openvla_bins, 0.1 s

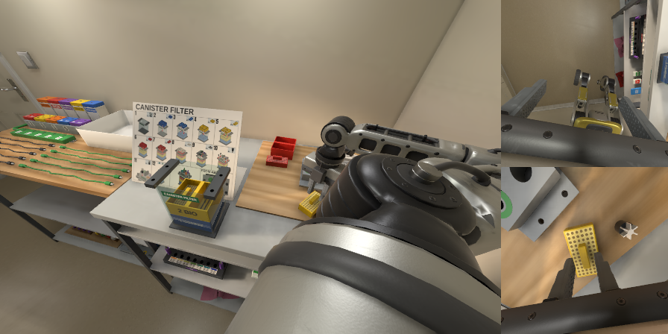R 206 81 521, 0 79 62, 66 46 -59, 30. L -365 95 21, 0 79 62, 59 -50 64, 110. Base. Head -54 38. Camera 453, 0 -79 -61

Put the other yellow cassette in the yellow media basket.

128 131 130 128 128 128 69 128 128 128 128 128 128 255 128 128 128 128 128
